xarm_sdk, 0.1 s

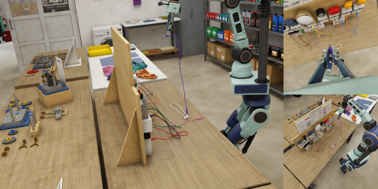R 494 116 550, 23 9 -97, 39 -92 0, 10. Base. Camera 249 2045 855, 22 -91 -34, -98 -20 -10
arm.set_servo_cartesian([493.7, 116.3, 550.0, 179.7, -14.1, 23.1])
arm.set_gripper_position(64)
base.move(0.0, 0.0, 0.0)

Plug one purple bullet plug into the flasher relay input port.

arm.set_servo_cartesian([493.4, 116.7, 550.3, 179.7, -14.0, 23.2])
arm.set_gripper_position(3)
base.move(9.0, -19.7, 0.1)
